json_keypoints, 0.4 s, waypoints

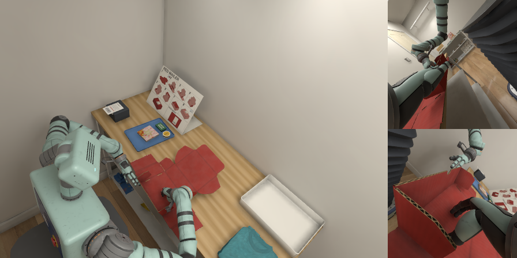R 432 -55 815, 0 1 -100, 7 100 1, 56, tips 13 6 104, 18 74 105, 2 75 105. L 342 167 810, 2 -29 -96, -9 95 -29, 24, tips 46 -88 62, 23 -120 81, 5 -128 87. Base. Camera 3 -562 2012, 52 48 -70, 75 -65 11
{"right": {"points": [431.7, -56.1, 934.8, 429.6, -93.0, 814.4, 434.8, -16.9, 815.2], "thumb": [12.7, 5.7, 104.4], "index": [17.5, 74.1, 105.2], "middle": [2.2, 75.0, 105.3]}, "left": {"points": [339.1, 202.0, 924.6, 339.9, 187.9, 803.4, 344.0, 145.9, 816.3], "thumb": [46.1, -87.5, 62.5], "index": [22.5, -120.2, 81.3], "middle": [5.3, -128.4, 86.7]}, "base": [0.0, 0.0, 0.000]}

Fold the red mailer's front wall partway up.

{"right": {"points": [432.5, -55.8, 927.0, 429.3, -96.1, 807.0, 434.7, -15.4, 807.0], "thumb": [11.7, 4.7, 104.4], "index": [17.6, 74.0, 105.3], "middle": [3.2, 82.1, 106.3]}, "left": {"points": [357.1, 195.9, 937.7, 357.1, 190.3, 815.8, 360.6, 146.8, 826.0], "thumb": [45.6, -87.9, 62.7], "index": [22.2, -120.5, 80.7], "middle": [2.4, -128.5, 85.5]}, "base": [0.1, 0.1, 0.000]}
